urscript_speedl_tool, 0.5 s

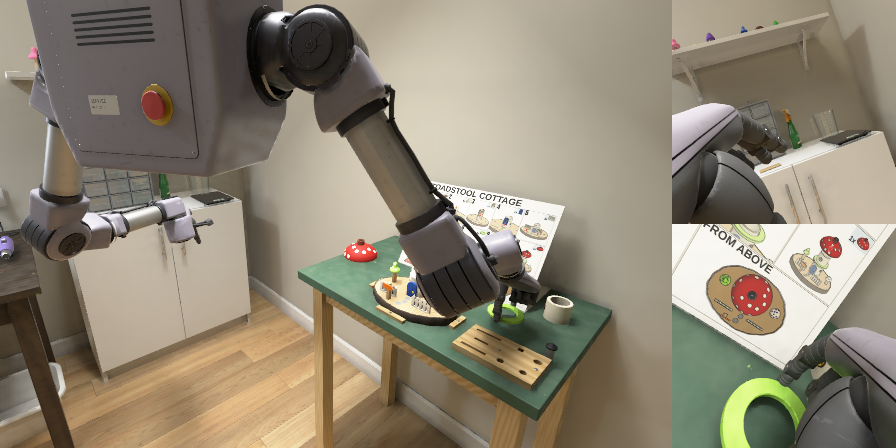R 428 490 771, 1 100 1, 81 -1 58, 52, tips 14 1 124, 25 92 125, 5 44 65, -12 41 57, -27 39 52. L -500 420 1182, -6 70 71, 49 64 -59, 96, tips 15 12 123, 26 -105 124, 5 -106 125, -16 -106 122, -40 -102 103. Base. Camera 528, 0 33 95, 100 -1 0

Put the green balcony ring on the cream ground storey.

speedl(in_tool([0.012, -0.005, -0.016, 0.00, 0.00, 0.00]), a=5) # right
rq_move(156) # right
set_thumb([0.000, 0.000, 0.000]) # right
set_index([0.000, 0.000, 0.000]) # right
set_middle([0.000, 0.002, 0.000]) # right
set_ring([0.000, 0.004, -0.002]) # right
set_little([0.000, 0.002, -0.001]) # right
speedl(in_tool([0.000, 0.000, 0.000, 0.00, 0.00, 0.00]), a=5) # left
rq_move(0) # left
set_thumb([0.000, 0.000, 0.000]) # left
set_index([0.000, 0.000, 0.000]) # left
set_middle([0.000, 0.000, 0.000]) # left
set_ring([0.000, 0.000, 0.000]) # left
set_little([0.000, 0.000, 0.000]) # left
set_base([0.000, 0.000, 0.000])
